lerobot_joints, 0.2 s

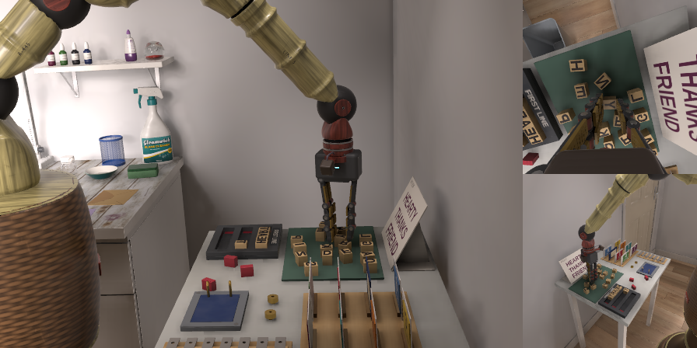R joints 5 45 24 71 0 40 -58, 716 -61 41, 0 0 -100, 79 -61 0, 26. Torso joints 238. Base. Camera 178 -1300 550, 27 92 -27, 95 -30 -6
{"j1.pos": 5.2, "j2.pos": 45.0, "j3.pos": 23.5, "j4.pos": 70.8, "j5.pos": 0.0, "j6.pos": 40.1, "j7.pos": -57.7, "grip.pos": 19, "t1.pos": 238.0, "forward.pos": 0.0, "left.pos": 0.0, "turn_left.pos": 0.0}

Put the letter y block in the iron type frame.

{"j1.pos": 5.2, "j2.pos": 43.7, "j3.pos": 23.3, "j4.pos": 71.5, "j5.pos": 0.0, "j6.pos": 41.0, "j7.pos": -57.7, "grip.pos": 18, "t1.pos": 238.1, "forward.pos": 0.1, "left.pos": 0.1, "turn_left.pos": 0.0}
